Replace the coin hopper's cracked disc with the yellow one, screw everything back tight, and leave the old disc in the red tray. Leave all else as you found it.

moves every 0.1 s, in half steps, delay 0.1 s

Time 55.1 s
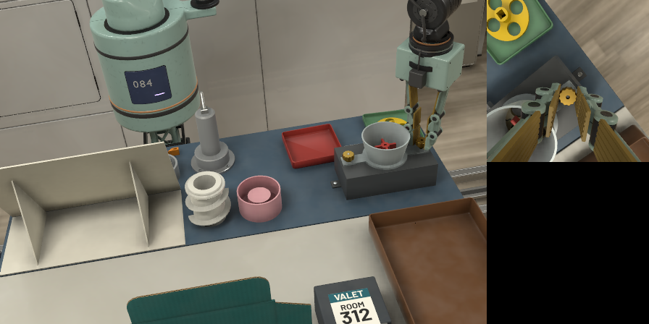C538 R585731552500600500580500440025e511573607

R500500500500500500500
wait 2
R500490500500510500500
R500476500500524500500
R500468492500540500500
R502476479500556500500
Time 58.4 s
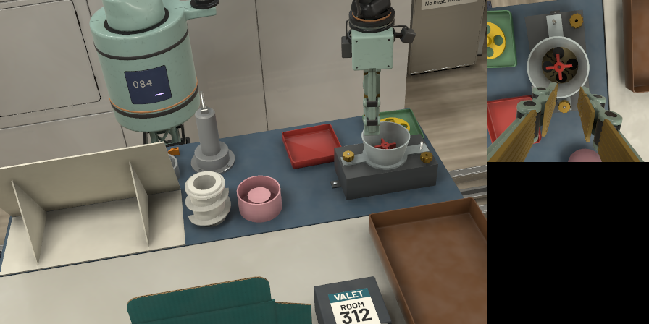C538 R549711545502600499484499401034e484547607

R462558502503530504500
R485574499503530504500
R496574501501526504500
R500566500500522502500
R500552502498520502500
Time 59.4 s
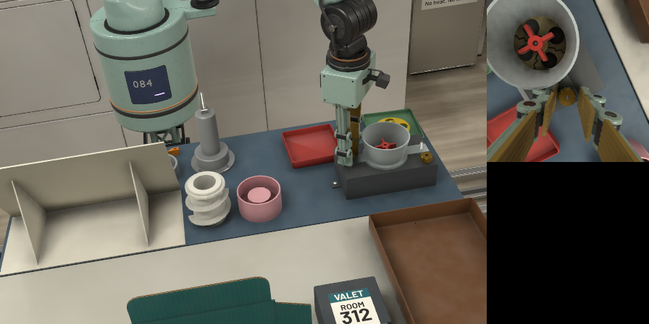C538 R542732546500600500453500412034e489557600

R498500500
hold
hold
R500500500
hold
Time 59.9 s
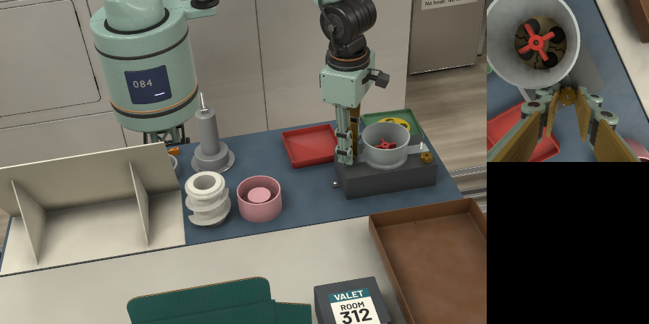C538 R542733546500600500453500412025e489557600

R500500500500498500500
R500500500500488500500
R500500500500474500490
R500500500500448500500
R500500500500426500500
R500500500500416500500
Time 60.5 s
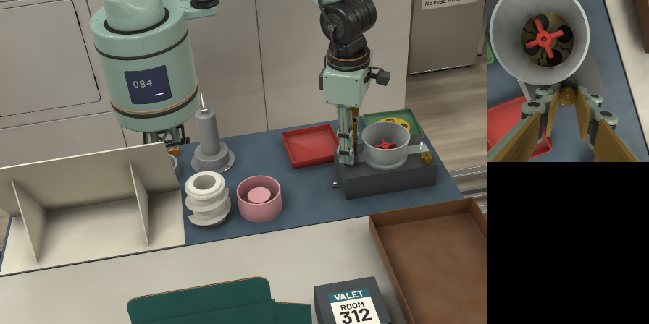C538 R542733546500600500478500402025e489557600

R500500500500414500500
R500500500500414500500
R500500500500414500500
R500500500500414500500
R500500500500414500510
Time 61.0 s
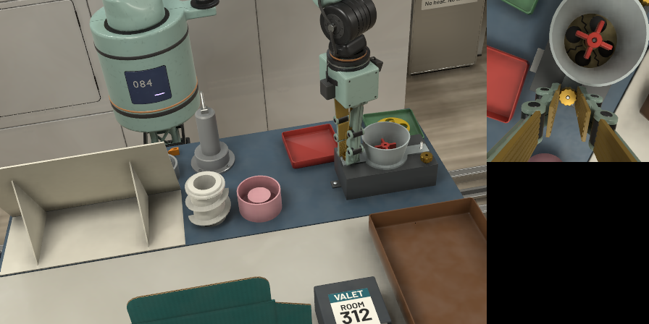C538 R542732546500600500553500415025e489557600

R500500500500444500506
R500500500500488500500
R500500500500534500500
R500500500500564500500
R500500500500580500500
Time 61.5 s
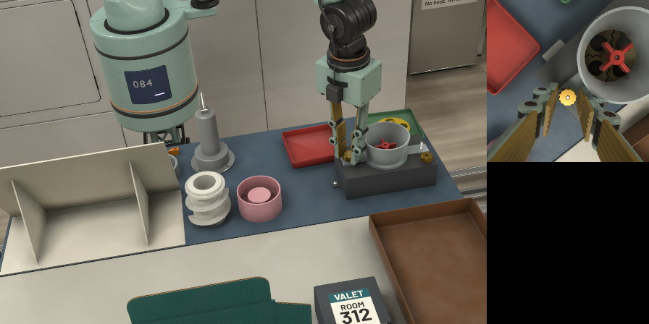C538 R542732546500600500566500425031e489557600

R500500500500586500500
R500500500500586500500
R500500500500584500500
R500500500500584500500
R500500500500584500500
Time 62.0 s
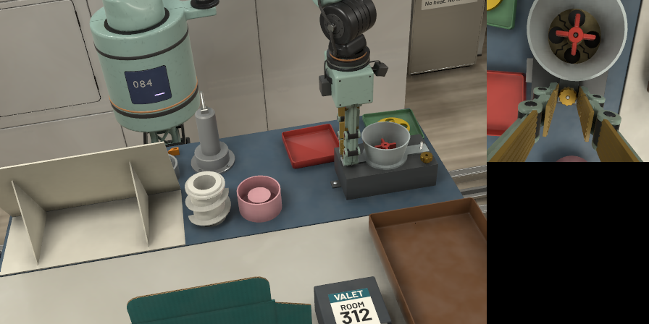C538 R542732546500600500496500400031e489557600

R500500500500584500500
R500500500500576500486
R500500500500540500500
R500500500500494500500
R500500500500452500500
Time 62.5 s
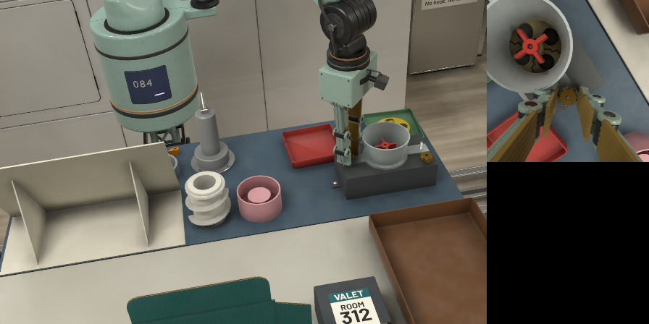C538 R542732546500600500444500417026e489557600

R500500500500426500500
R500500500500416500500
R500500500500414500500
R500500500500416500500
R500500500500416500500
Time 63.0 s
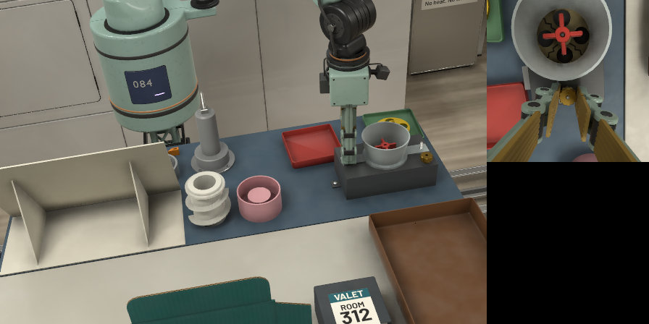C538 R542732546500600500508500400025e489557600

R500500500500416502500
R500500500500416502500
R500500500500416500500
R500500500500436498510
R500500500500478500505
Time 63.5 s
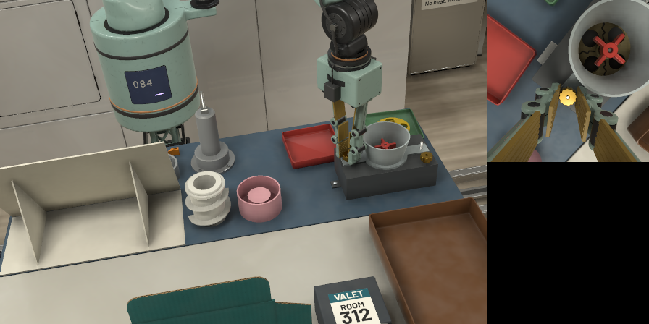C538 R542732546500600500574500432025e489557600

R500500500500524500500
R500500500500560500500
R500500500500580500500
R500500500500586500500
R500500500500584500500
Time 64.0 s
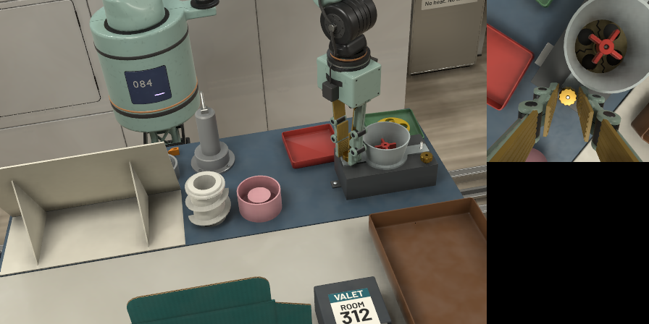C538 R542732546500600500543500410031e489557600

R500500500500584500500
R500500500500584500500
R500500500500584500500
R500500500500584500500
R500500500500582500486
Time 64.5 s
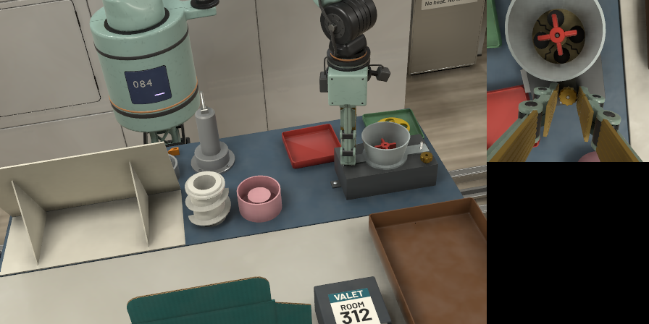C538 R542732546500600500469500405031e489557600

hold
R500500500500502500500
R500500500500460500500
R500500500500432500500
R500500500500418500500
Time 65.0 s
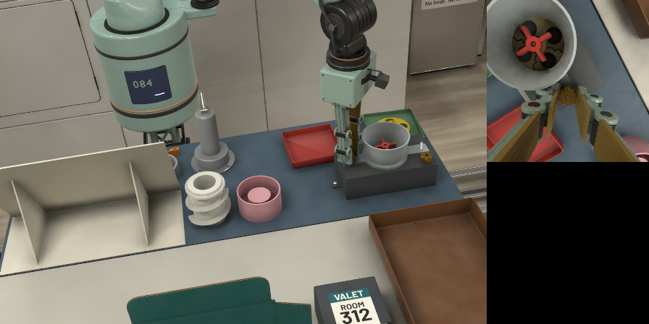C538 R542732546500600500459500409025e489557600

R500500500500414500500
R500500500500414500500
R500500500500416500500
R500500500500416500500
R500500500500416500500
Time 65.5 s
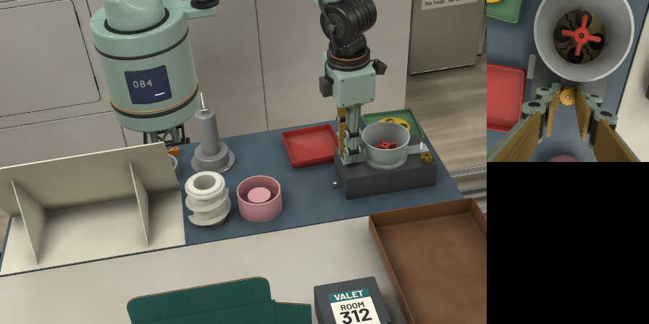C538 R542732546500600500534500406025e489557600

R500500500500416500500
R500500500500426500500
R500500500500456500500
hold
hold
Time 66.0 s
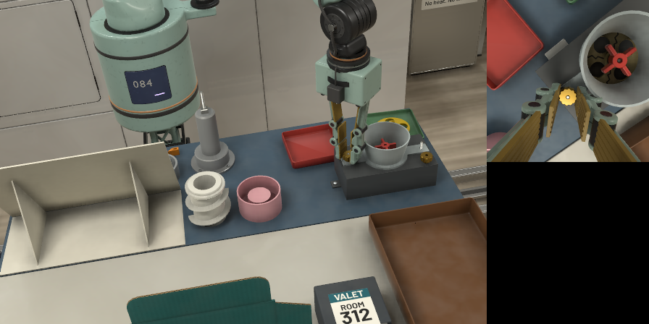C538 R542732546500600500580500440025e489557600

R500500500500512500510
R500500500500528500506
R500500500500552500500
R500500500500572500500
R500500500500582500500
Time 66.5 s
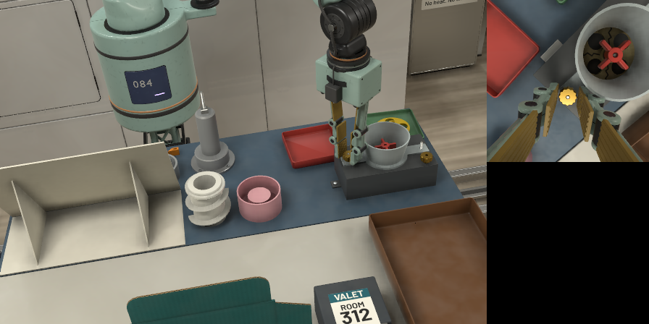C538 R542732546500600500561500421031e489557600

R500500500500584500500
R500500500500584500500
R500500500500584500500
R500500500500584500500
R500500502500584500500
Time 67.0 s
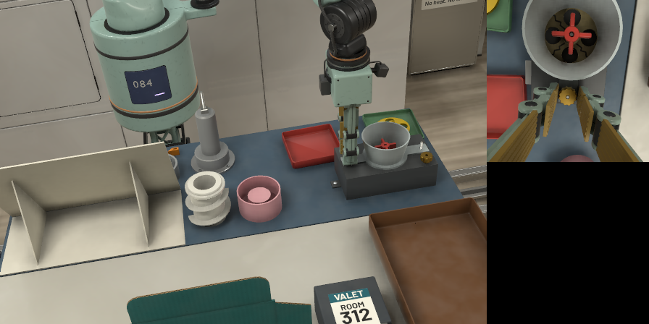C538 R542732546500600500490500400031e489557600

R500500502500584500500
R500500500500564500486
R500500498500522500500
R500500500500476500500
R500500500500440500500
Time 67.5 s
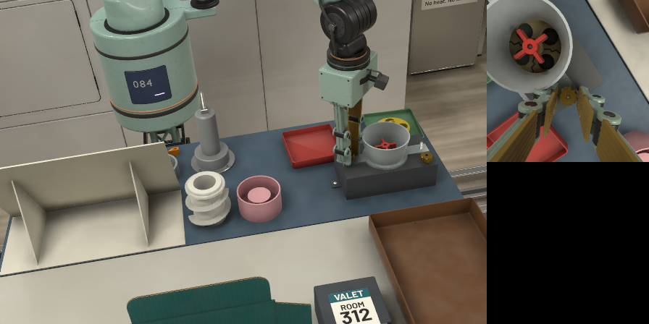C538 R542732546500600500446500416026e489557600

R500500500500420500500
R500500500500414500500
R500500500500416500500
R500500500500416500500
R500500500500416500500
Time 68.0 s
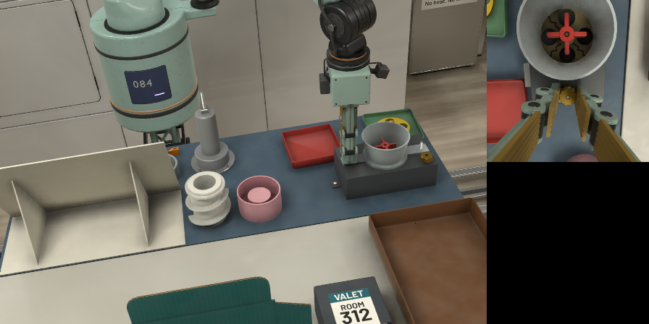C538 R542732546500600500513500401025e489557600

R500500500500416500500
R500500500500416500500
R500500500500418500510
R500500500500452500506
R500500500500498500500
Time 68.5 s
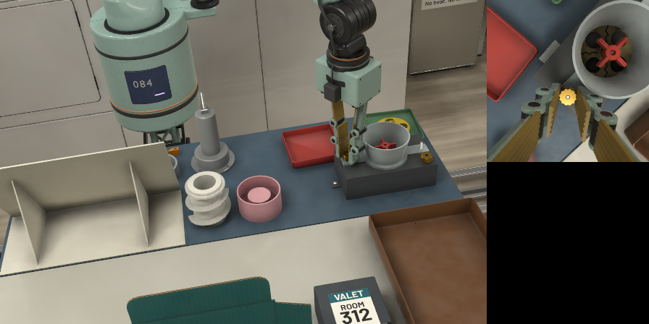C538 R542732546500600500577500436033e489557600

R500500500500542500500
R500500500500568500500
R500500500500582500500
R500500500500586500500
R500500500500586500500
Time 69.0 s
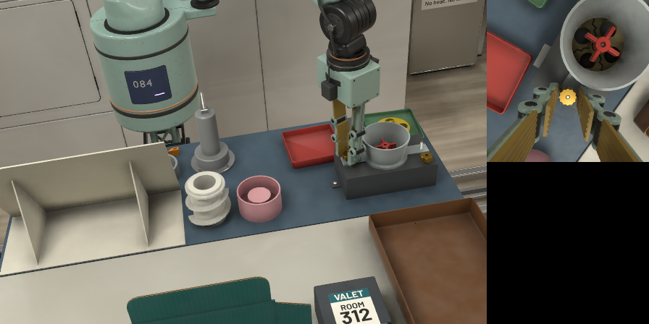C538 R542732546500600500538500408031e489557600

R500500500500584500500
R500500500500584500500
R500500502500584500500
R500500502500584500500
R500500500500570500486
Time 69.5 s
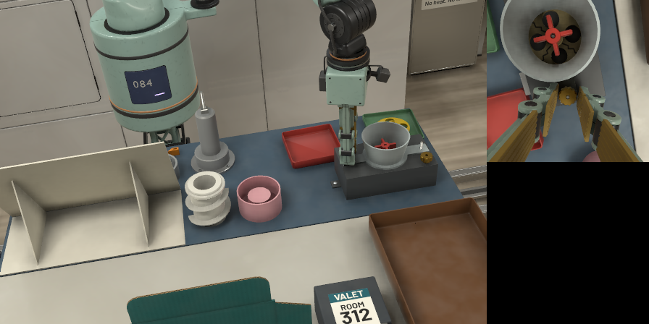C538 R542732546500600500463500407031e489557600

R500500498502530500500
R500500500502484500500
R500500500500446500500
R500500500498424500500
R500500500500416500500
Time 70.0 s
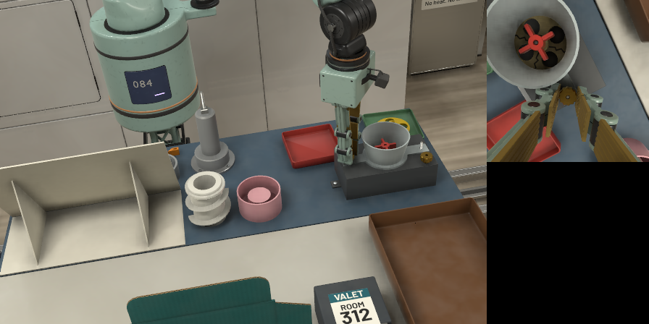C538 R541732546500600500465500406025e489557600

R500500500500414500500
R500500500500414500500
R500500500500416500500
R500500502500416500500
R500500502500416500500
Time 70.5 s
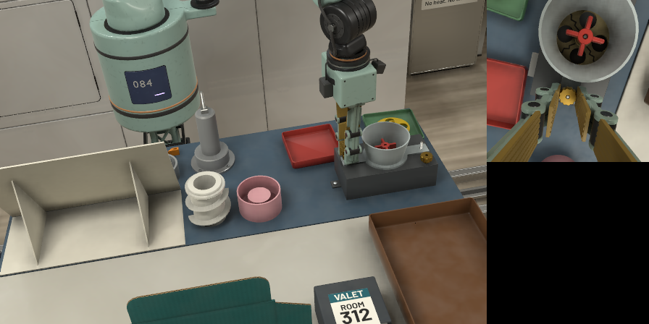C538 R541732546500600500540500408025e489557600

R500500502500416500510
R500500500500444500505
R500500500500488500500
R500500500500534500500
R500500500500566500500
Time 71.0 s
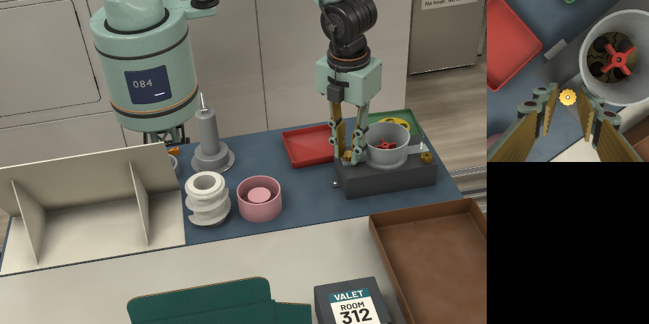C538 R542732546500600500574500433031e489557600

R500500500500580500500
R500500500500584500500
R500500500500584500500
R500500500500586500500
R500500500500586500500
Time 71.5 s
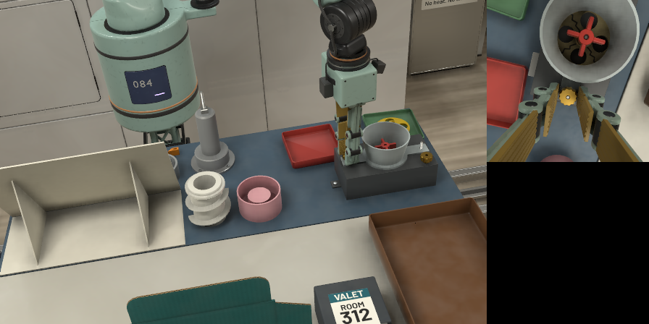C538 R542732546500600500512500401031e489557600

R500500500500584500500
R500500500500584500500
R500500500500576500486
R500500500500538500500
R500500500500494500500
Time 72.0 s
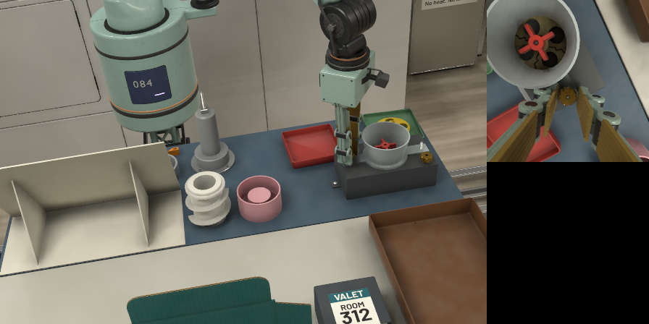C538 R542732546500600500444500417030e489557600

R500500500500452500500
R500500500500428500500
R500500500500416500500
R500500500500414500500
R500500500500416500500
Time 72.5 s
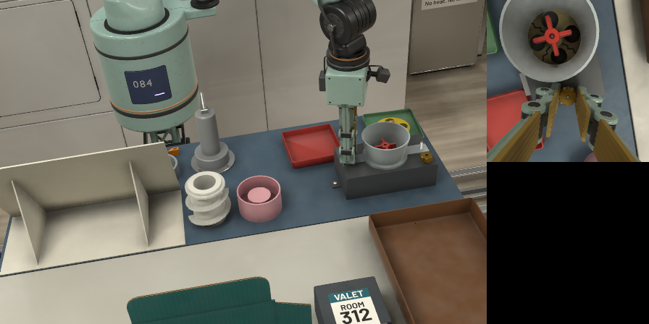C538 R542732546500600500492500400025e489557600

R500500500500416500500
R500500500500416500500
R500500500500416500500
R500500500500416500500
R500500500500432500500
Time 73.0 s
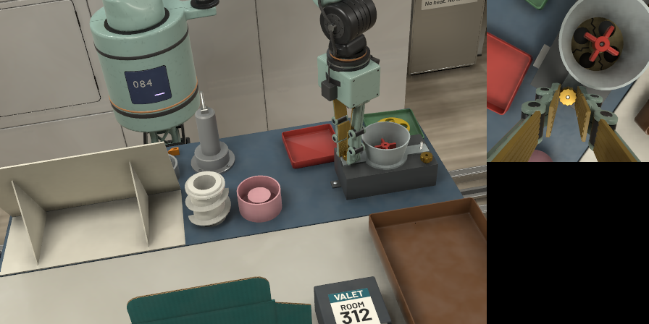C538 R542732546500600500563500422025e489557600

R500500500500462500500
hold
hold
R500500500500512500510
R500500500500528500506
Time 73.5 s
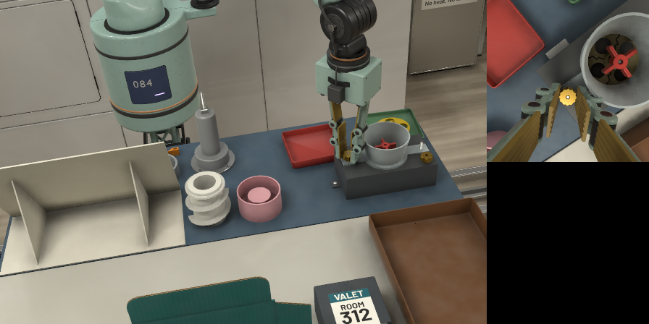C538 R542732546500600500580500440025e489557600

R500500500500552500500
R500500500500572500500
R500500500500582500500
R500500500500584500500
R500500500500586500500
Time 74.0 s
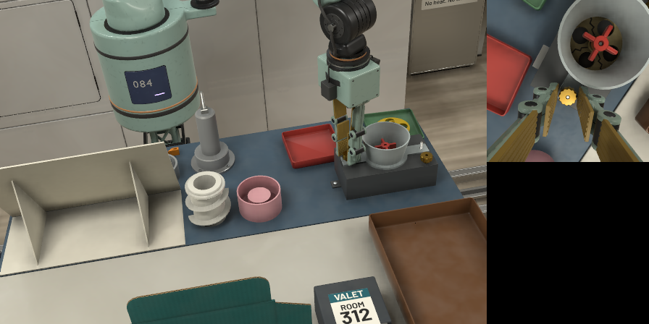C538 R542732546500600500535500407031e489557600

R500500500500584500500
R500500502500584500500
R500500502500584500500
R500500500500584500500
R500500498500564500486
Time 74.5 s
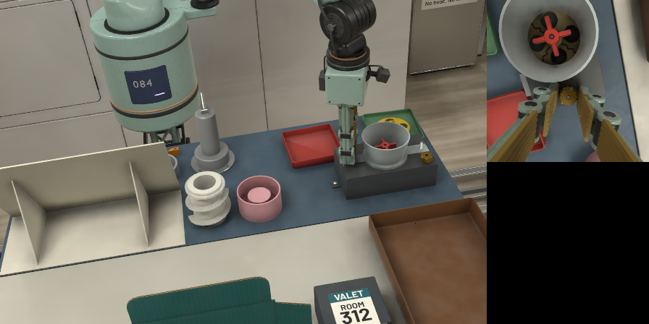C538 R542732546500600500461500408031e489557600

R500500500500520500500
R500500500500476500500
R500500500500440500500
R500500500500422500500
R500500500500416500500
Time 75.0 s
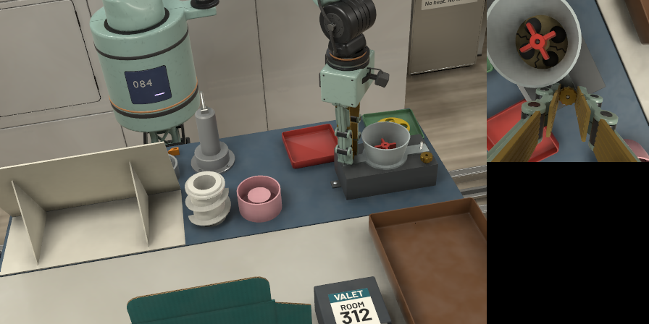C538 R541732546500600500468500405025e489557600

R500500500500416500500
R500500500500416500490
R500500500500416500500
R500500500500414500500
R500500500500414500500
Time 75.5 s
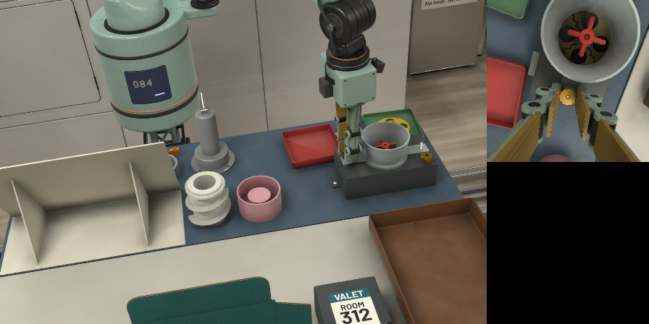C538 R541732546500600500542500409025e488557600

R500500502500418500510
R500500502500454500506
R500500502500498500500
R500500500500542500500
R500500498500570500500
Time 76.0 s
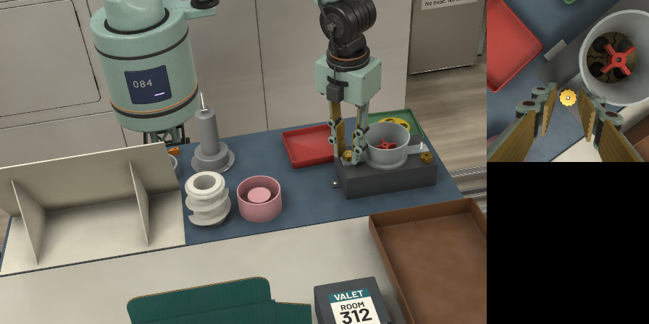C538 R542732546500600500573500432031e489557600

R500500500500582500500
R500500500500584500500
R500500500500584500500
R500500500500584500500
R500500500500584500500
